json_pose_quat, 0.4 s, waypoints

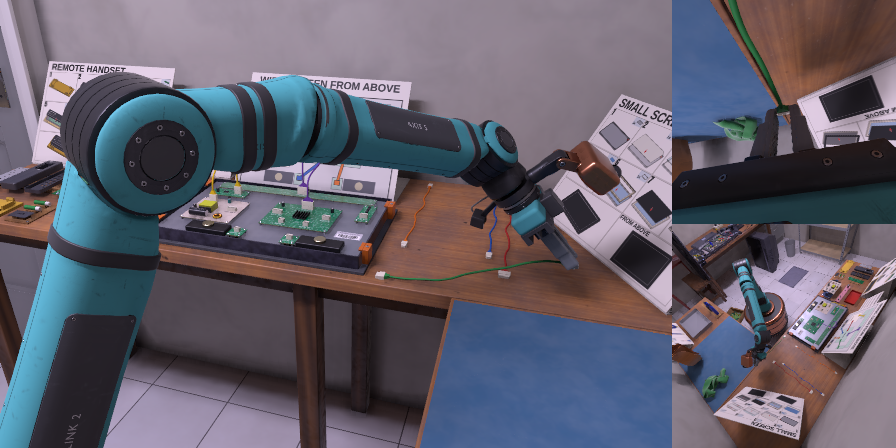R 780 -496 894, 10 -68 -73, 99 15 0, 16. Base. Camera -105 -508 1347, 81 40 -44, 44 -90 -1
{"arm": {"position": [0.780, -0.496, 0.894], "rotation": [0.278, 0.608, 0.704, -0.240], "gripper": 0.016}, "base": [0.000, 0.000, 0.000]}

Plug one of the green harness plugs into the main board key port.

{"arm": {"position": [0.777, -0.490, 0.898], "rotation": [0.279, 0.602, 0.710, -0.238], "gripper": 0.000}, "base": [0.000, -0.001, 0.001]}
